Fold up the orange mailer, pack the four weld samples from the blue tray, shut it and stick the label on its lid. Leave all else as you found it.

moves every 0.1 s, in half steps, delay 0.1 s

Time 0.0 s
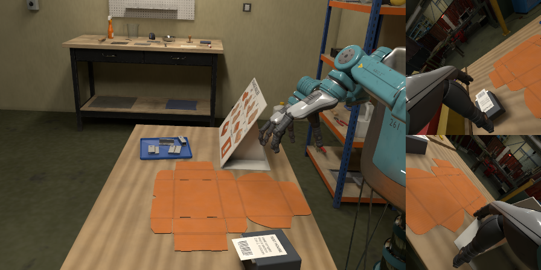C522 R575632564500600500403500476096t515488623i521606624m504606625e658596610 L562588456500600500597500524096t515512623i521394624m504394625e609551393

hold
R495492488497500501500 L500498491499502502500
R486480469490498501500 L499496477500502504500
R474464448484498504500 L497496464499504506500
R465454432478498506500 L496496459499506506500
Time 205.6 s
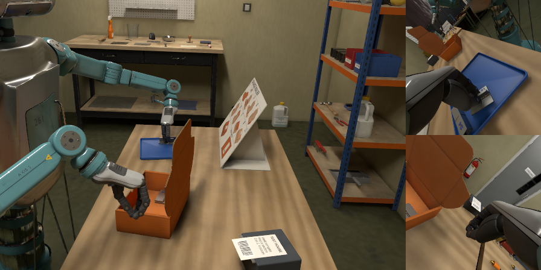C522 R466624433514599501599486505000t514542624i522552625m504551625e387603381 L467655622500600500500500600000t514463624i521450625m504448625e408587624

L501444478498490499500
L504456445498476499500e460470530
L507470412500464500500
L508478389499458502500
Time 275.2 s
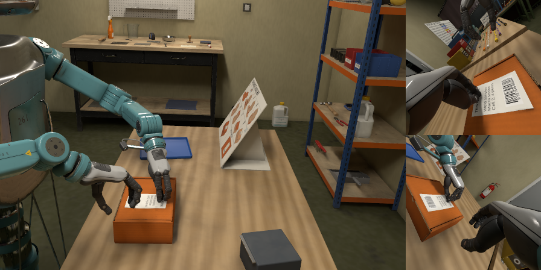C522 R456624439519598509589479541040t515519624i521574626m504574625e379571369 L476643480511597478459525588000t512455622i522450626m503448625e426600574

L501500503t504486495i499511495m501507497
L499490502t504483493i498513494m501508497
L486482501t504483493m501508496
L473482499t504484492m501509495
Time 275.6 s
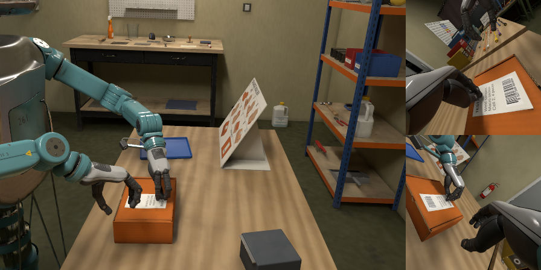C522 R456624439518598509589480541040t515519624i521574626m504574625e379571369 L475641480510597478458524588000t514450621i524457623m503449626e426600575

L466498499t504484493m502509495
L469512498t504485492i495508495m502509495
L481520501t504485492i495509495
L493520501t503484492m501509495
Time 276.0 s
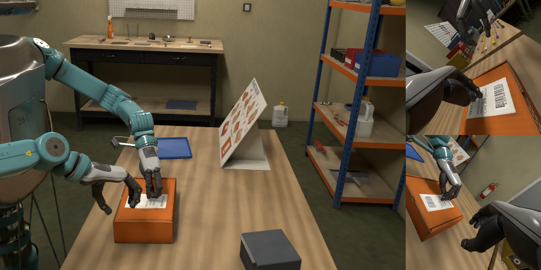C522 R456624439519598509589480541040t515519624i521574626m504574625e379571369 L469643480510597478458524588000t515447620i524456623m503450625e424603577

L500512500t503487493i496508496m501508496
Lt502494497i498506498m501505498
L500498500t501502500i500501500m501502499
L497488501t500508502i501497501m501500500
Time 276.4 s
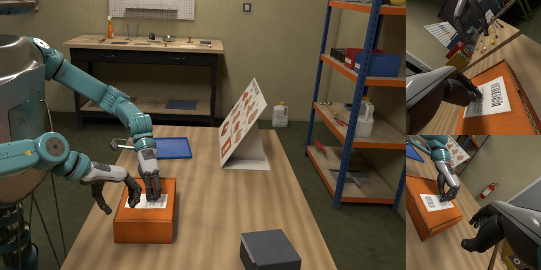C522 R456624439519598509589480541040t515519624i521574626m504574625e379571369 L469643480511597478458524588000t514448620i523453624m503450625e423603577

L487482499t499508502i500497501m501500500
R500500500 L475482500t499507501i501498501
L468498500i501497501
L469512498t498506501
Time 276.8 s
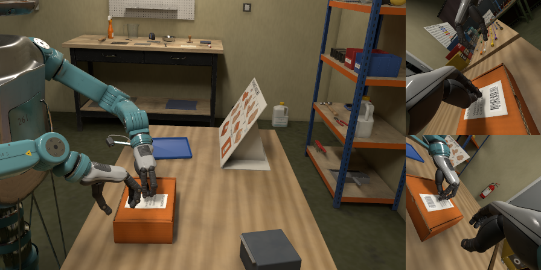C522 R456624439519598509589479541040t515519624i521574626m504574625e379571369 L465640480511597478458524588000t514451619i523453625m504451625e423603579

L479520500t497506501i502497501
L493520501t497507501i502496501
L500514500m499499501
L500504500t496507501
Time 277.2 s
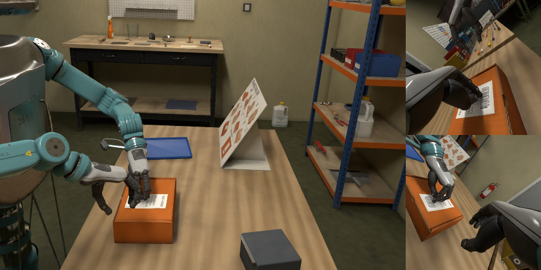C522 R456624439519598509589480541040t515519624i521574626m504574625e379571369 L462644480511597478459524588000t514452619i524454624m504451624e421606579

L500494500i502495502
L500484500m500498501
L488478500
L473484499
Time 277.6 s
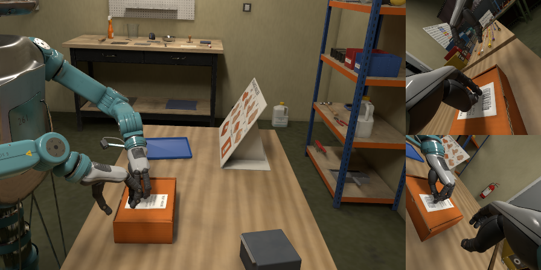C522 R456624439519598509589480541040t515519624i521574626m504574625e379571369 L461641480510597478458524588000t514454618i526448626m503452624e421605579

L466498499i499501500m500498501
L469512498i498502499
L480520498t495512502i498500500m500497501
L494520499
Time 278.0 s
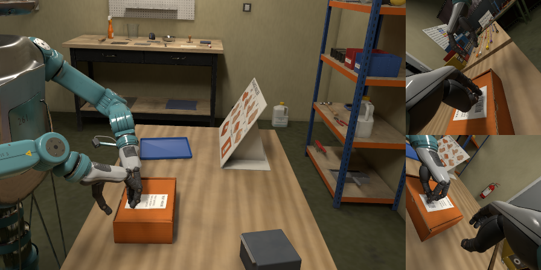C522 R456624439519598509589480541040t515519624i521574626m504574625e379571369 L455643480510597478458524588000t513456619i524449626m503451625e419608580

L500512500t496510502i499499500m500498501
L500504500t500506502i499500500
L499494502t501504502i499500500
L499482502t502508502i499501500
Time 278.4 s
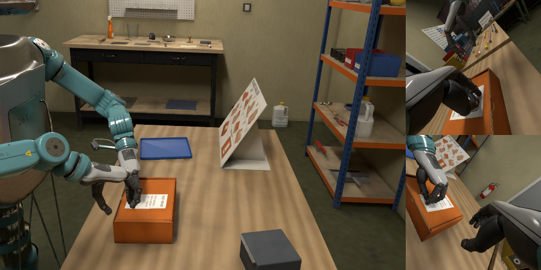C522 R456624439519598509589480541040t515519624i521574626m504574625e379571369 L455643480510597478458524588001t510465621i523448626m503449626e418608580

L501470503500498500500t503495499i498508497m501504498
L501462510500496500500t504482494i497515493m501508496
L502462533502490501500t504474491i497518491m501510495
L501464556502482501500t504480492i498513493
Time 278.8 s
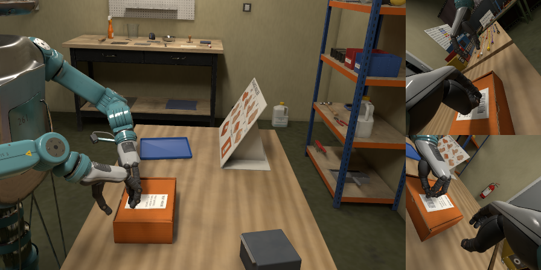C522 R456624439519598509589479541040t515519624i521574626m504574625e379571369 L455636483511597479455524586000t512460620i522456623m504453624e419606583

L499466571503478502500t504482493e488486553
L500466576503476502500t505482493m501506496e486482557
L502466577503474502500t505485494i500511495m501505497
L501470572502476504500t504492497i501506497m501503498
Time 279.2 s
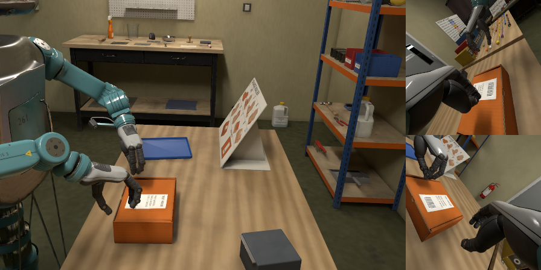C522 R456624439519598509589479541040t515519624i521574626m504574625e379571369 L455629499513598483440522577000t511458620i519455624m504452624e416603595

L502482545502486501500t503500500i502501500m500500499
L500494516502494501500t502508502i502496502m500498501
hold
L501500498500500500500
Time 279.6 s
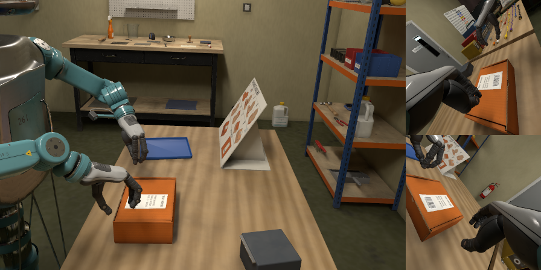C522 R456624439519598509589480541040t515519624i521574626m504574625e379571369 L455626505513598485435520573000t513463622i522452625m504450625e414602598

Lt501498499i500501499m500501499
Lt502485495i499509496m500505497
L502498508t502488497i499503499m500502498
L502494524500496500500t501501500i500491501m500490501
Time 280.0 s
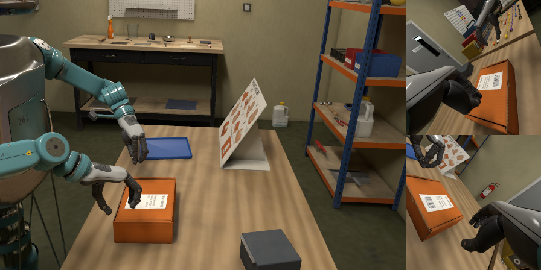C522 R456624439519598509589480541040t515519624i521574626m504574625e379571369 L456626505514598485435521573000t513461621i522456623m504452624e414602599

L506490542500492500500t501516502i501474503m499482502
L507486557500490500500t501522503i502475502m500481501
L509484565500490500500t500517502i500479501m501487500
L508484567500490500500m501489500
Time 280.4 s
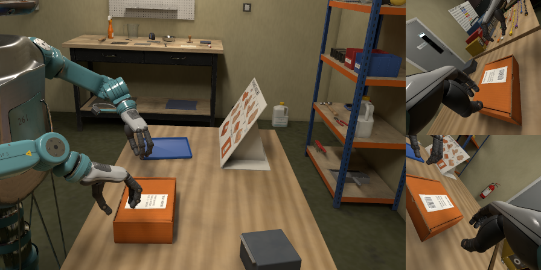C522 R456624439519598509589479541040t515519624i521574626m504574625e379571369 L457623516515598485431521569033t514479624i523429626m504433625e410598607

L510484568500488500500t501503500
L510484568500488500500t501501500
L508486562502490501500t501500501i499500499
L506486550502492501500
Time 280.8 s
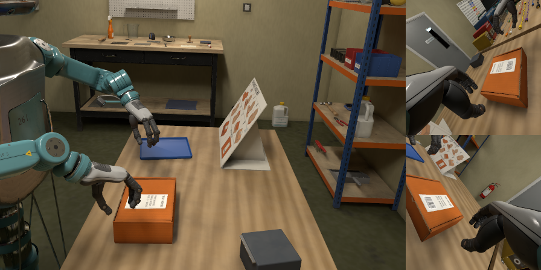C522 R456624439519598509589479541040t515519624i521574626m504574625e379571369 L459620530516598487425521563041t515482624i522426626m504426625e403593617

L505490532500494500500
L503496515
hold
hold
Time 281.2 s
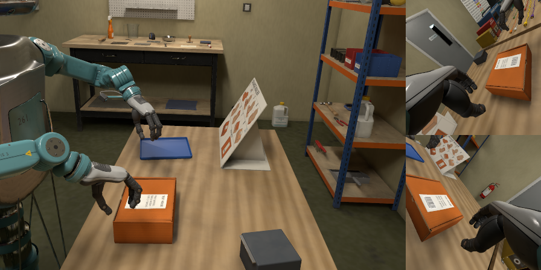C522 R456624439519598509589480541040t515519624i521574626m504574625e379571369 L460619535516598487424521561040t515481625i521426625m504426625e401591620

hold
hold
hold
hold
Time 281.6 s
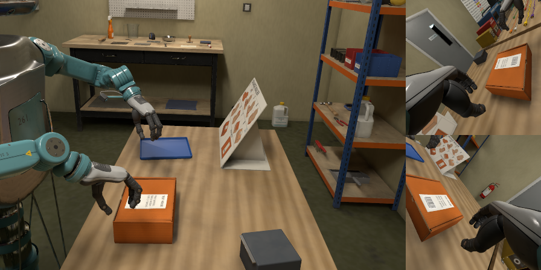C522 R456624439519598509589480541040t515519624i521574626m504574625e379571369 L460619535516598487424521561040t515481625i521426625m504426625e401591620

hold
hold
hold
hold
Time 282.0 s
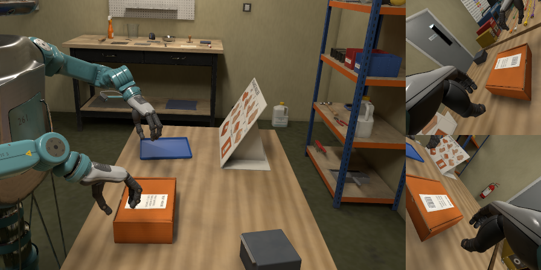C522 R456624439519598509589480541040t515519624i521574626m504574625e379571369 L460619535516598487424521561040t515481625i521426625m504426625e401591620

done
